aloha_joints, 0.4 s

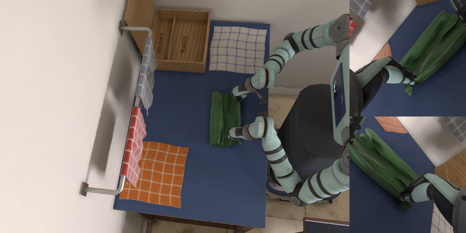R joints 30 28 -42 122 50 -120 97, 417 -99 38, -6 0 -100, 100 1 -6, 0, tips 14 33 106, 19 43 106, 5 40 107. L joints 25 17 -36 120 43 -122 88, 420 81 39, -6 -1 -100, -100 1 6, 0, tips 13 -33 106, 22 -40 105, 3 -40 105. Torso joints 236. Base. Camera 506 538 1364, 13 -37 -92, -99 -12 -9
[0.445, 0.304, -0.629, 2.100, 0.756, -2.129, 1.538, 0.00, 0.013, -0.033, 0.106, 0.022, -0.040, 0.105, 0.003, -0.040, 0.105, 0.527, 0.489, -0.729, 2.136, 0.874, -2.087, 1.689, 0.00, 0.014, 0.033, 0.106, 0.019, 0.043, 0.106, 0.005, 0.040, 0.107, 0.236, 0.000, 0.000, 0.000]

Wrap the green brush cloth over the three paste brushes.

[0.497, 0.252, -0.556, 2.067, 0.883, -2.266, 1.556, 0.00, 0.015, -0.056, 0.099, 0.017, -0.031, 0.101, 0.004, -0.035, 0.102, 0.579, 0.461, -0.663, 2.101, 1.014, -2.185, 1.701, 0.00, 0.014, 0.052, 0.099, 0.017, 0.031, 0.102, 0.004, 0.033, 0.103, 0.236, 0.000, 0.000, 0.000]
